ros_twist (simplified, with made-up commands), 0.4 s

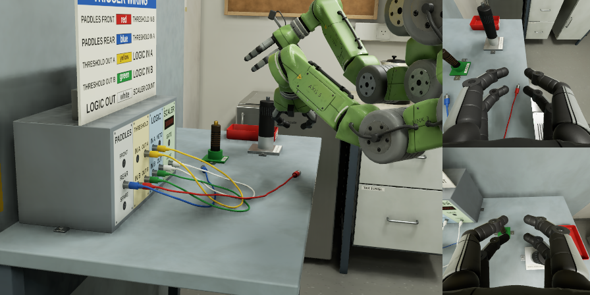R 492 -465 1168, 79 -1 -62, 0 -100 0, 26, tips 18 -21 147, 18 21 147, -18 21 146, -18 -21 147. L 344 -256 1046, -3 -80 -60, -100 4 0, 26, tips 18 21 147, 18 -21 147, -18 -21 147, -18 21 147. Base. Camera 247 1154 1300, 20 -95 -23, -98 -21 3

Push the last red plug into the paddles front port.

right_twist: {linear: {x: 0.003, y: -0.009, z: -0.004}, angular: {x: 0.01, y: 0.00, z: 0.00}}
right_gripper: {position: 0.026}
right_thumb: {thumb_x: 0.000, thumb_y: 0.000, thumb_z: 0.000}
right_index: {index_x: 0.000, index_y: 0.000, index_z: 0.000}
right_middle: {middle_x: 0.000, middle_y: 0.000, middle_z: 0.000}
right_ring: {ring_x: 0.000, ring_y: 0.000, ring_z: 0.000}
left_twist: {linear: {x: 0.003, y: -0.008, z: -0.003}, angular: {x: 0.01, y: 0.00, z: 0.00}}
left_gripper: {position: 0.025}
left_thumb: {thumb_x: 0.000, thumb_y: 0.000, thumb_z: 0.000}
left_index: {index_x: 0.000, index_y: 0.000, index_z: 0.000}
left_middle: {middle_x: 0.000, middle_y: 0.000, middle_z: 0.000}
left_ring: {ring_x: 0.000, ring_y: 0.000, ring_z: 0.000}
cmd_vel: {linear: {x: 0.002, y: -0.006}, angular: {z: -0.002}}
